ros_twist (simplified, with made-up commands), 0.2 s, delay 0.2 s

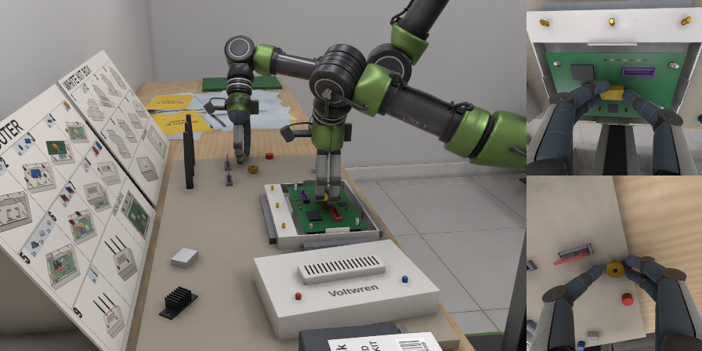R 576 -327 34, -1 -3 -100, -18 -98 3, 33, tips 0 -25 145, 12 24 147, -12 24 146. L 445 -7 61, 5 7 -100, -10 -99 -7, 22, tips 0 20 144, 12 -14 145, -12 -25 146. Base. Camera 643 804 435, -10 -92 -38, -99 11 -1

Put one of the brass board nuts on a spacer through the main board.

right_twist: {linear: {x: 0.000, y: 0.000, z: 0.000}, angular: {x: 0.00, y: 0.00, z: 0.00}}
right_gripper: {position: 0.026}
right_thumb: {thumb_x: 0.000, thumb_y: 0.019, thumb_z: -0.001}
right_index: {index_x: 0.000, index_y: -0.030, index_z: 0.000}
right_middle: {middle_x: 0.000, middle_y: -0.026, middle_z: 0.000}
left_twist: {linear: {x: 0.000, y: 0.000, z: 0.000}, angular: {x: 0.00, y: 0.00, z: 0.00}}
left_gripper: {position: 0.007}
left_thumb: {thumb_x: 0.000, thumb_y: 0.017, thumb_z: 0.007}
left_index: {index_x: 0.000, index_y: 0.000, index_z: 0.000}
left_middle: {middle_x: 0.000, middle_y: -0.026, middle_z: 0.018}
cmd_vel: {linear: {x: 0.000, y: 0.000}, angular: {z: 0.00}}
